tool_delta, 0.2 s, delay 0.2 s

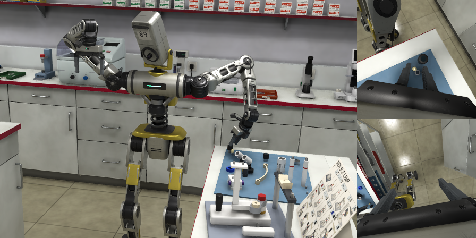R -401 363 1998, 0 100 0, -99 0 17, 110. L 331 767 2219, -33 87 38, 75 0 66, 29. Base. Camera 846, 1 28 96, 100 -4 0

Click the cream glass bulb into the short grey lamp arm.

L491498517500500501500 B500500500
